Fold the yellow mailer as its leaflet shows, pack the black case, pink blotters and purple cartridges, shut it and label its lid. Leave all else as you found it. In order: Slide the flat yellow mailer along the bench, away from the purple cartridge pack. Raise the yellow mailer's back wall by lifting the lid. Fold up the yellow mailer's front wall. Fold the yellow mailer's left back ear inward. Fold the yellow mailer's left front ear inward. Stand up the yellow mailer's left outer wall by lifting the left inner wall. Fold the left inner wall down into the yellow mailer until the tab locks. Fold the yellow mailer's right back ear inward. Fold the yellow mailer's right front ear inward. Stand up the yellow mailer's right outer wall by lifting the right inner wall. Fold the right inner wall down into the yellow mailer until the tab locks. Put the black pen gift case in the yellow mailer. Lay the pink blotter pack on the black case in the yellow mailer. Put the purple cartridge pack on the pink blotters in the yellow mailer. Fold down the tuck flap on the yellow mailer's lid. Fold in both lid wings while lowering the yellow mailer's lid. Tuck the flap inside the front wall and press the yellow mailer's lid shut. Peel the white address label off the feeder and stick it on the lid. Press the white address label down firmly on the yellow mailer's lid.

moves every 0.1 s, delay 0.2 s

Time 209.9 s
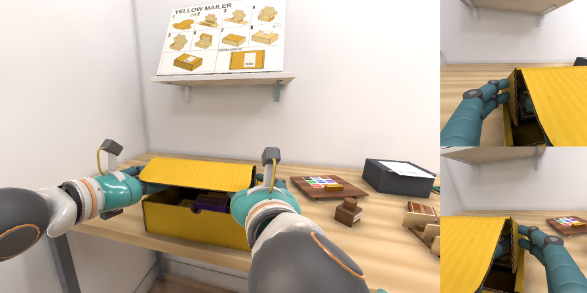C514 R515539330503516599600500497001t500496642i512514648m488515645e563551221 L467540341541517590591500458000t500504641i512486648m488488644e407551227 E513515

R500502489t500498500i500500499m500501500
R497501477t500491501i500507499m500506500 L501503500i500511497
R496499470t500488503i500507498m500510501e502506479
R499499471i500503499m500506501e505505480 Lt500491495m500508497
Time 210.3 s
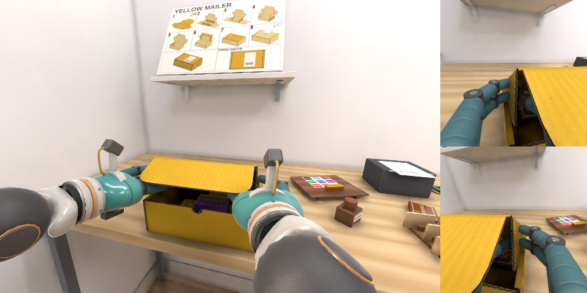C515 R515539327502517599600500498005t500494642i512516648m488516645e564553217 L467540341541517590591500458000t500504641i512487648m488488645e407551227 E513515

R507500480499500500500t500485502i500507499m500511501
R516500489497500500500t500480501i500514499m500517500
R523500493495500500500t500479501i500516500m500517500
R528499497493500501500t500496501i500502500m500501500e522495500
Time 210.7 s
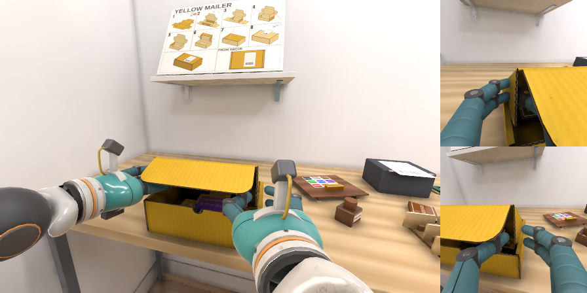C514 R516539316502518598600500498029t500479645i512523647m488527646e567554210 L468540341541517589591500458000t500504642i512488648m488488645e407551228 E513515

R532494512486501503500t500494500i500505500m500503500e522489523
R535487530479501504500t500491500i500509500m500508500e518482548
R531481539474500505500t500489500m500508500e510474563 Lt500490494
R525479537474498505500t500497500i500503500m500501500e505469565
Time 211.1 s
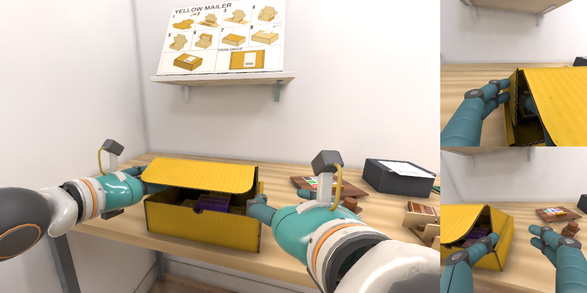C514 R529537319502533594600502497052t500466646i512533647m488536647e576550219 L468541341541517589591500458000t500504642i512488648m488488645e407551228 E513515

R513478522480493503500t500494500i500506500m500504500e507471549
R504484505486487500500
R500484497491480497500
R498486496493473495500
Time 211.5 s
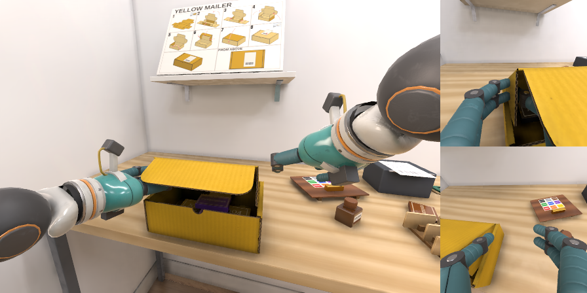C515 R537529330494561579600506503069t500457646i512542647m488543647e579538239 L468541341541517589591500458000t500504641i512488648m488488644e407551227 E513515

R498489496494471495500
R498492495495471495500t500501500i500500499m500499500
R496496496496473496500
R495497497496475498500
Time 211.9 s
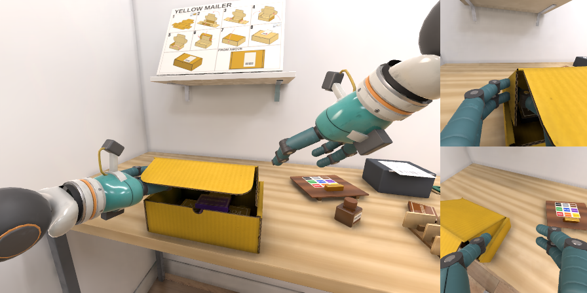C514 R536524328472570565592501539075t500453646i512545647m488546647e588530244 L468541341541517589591500458000t500504641i512488648m488488645e407551228 E513515

R493499498497476499500
R491499498498476499500 Lt500489494i500510498
R489499499499476499500
R487499499500475500500
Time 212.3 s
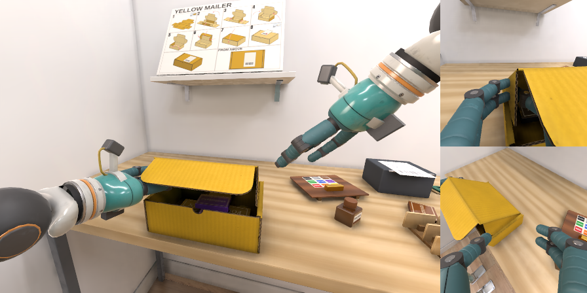C514 R533523326453574548571500570074t500454646i512545646m488545647e592524248 L468541341541517589591500458000t500504641i512488648m488488645e407551228 E513515

R485500500501474501500
R484500500502474502500
R483501500503473502500
R483501501503475503500
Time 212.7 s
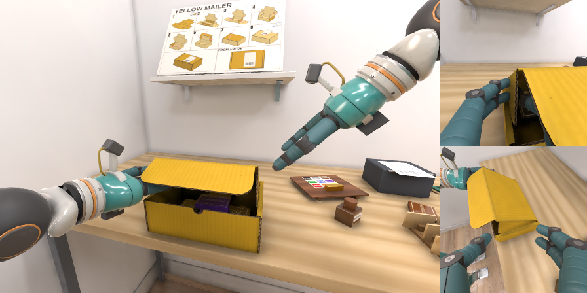C514 R527522325439574528541500591074t500454646i512545646m488545647e590520253 L468541341541517589591500458000t500504642i512488649m488488645e407551228 E513515

R489500501502484502500
hold
hold
hold
